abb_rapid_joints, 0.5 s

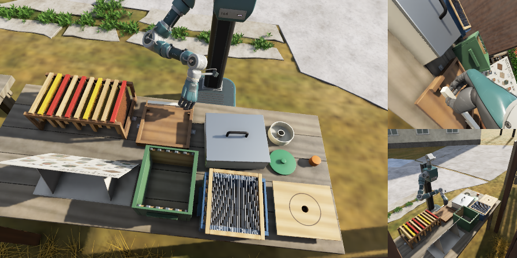R joints 31 39 -44 117 14 -90 35, 520 -160 83, 3 -30 -95, 99 13 -1, 12, tips 15 33 124, 21 61 125, 4 59 125, -13 53 121, -28 57 109. Torso joints 621. Base. Camera 1207 -109 1052, -50 0 -87, -9 99 5
MoveAbsJ [30.9,38.7,-44.4,116.8,14.1,-89.9,34.6], vmax, fine, tool0;
g_MoveTo 12.0;
Set_thumb [15.3,32.8,124.2];
Set_index [20.8,60.6,125.2];
Set_middle [3.8,59.0,125.1];
Set_ring [-12.7,53.4,120.6];
Set_little [-27.9,56.7,109.3];
Set_torso [620.7];
Set_base [0.0,0.0,0.0];

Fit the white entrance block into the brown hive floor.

MoveAbsJ [30.1,38.3,-45.0,116.0,12.6,-89.1,35.2], vmax, fine, tool0;
g_MoveTo 0.0;
Set_thumb [16.1,47.7,119.3];
Set_index [20.0,53.5,122.2];
Set_middle [4.4,52.0,122.1];
Set_little [-27.8,56.6,109.3];
Set_base [0.0,0.1,0.0];
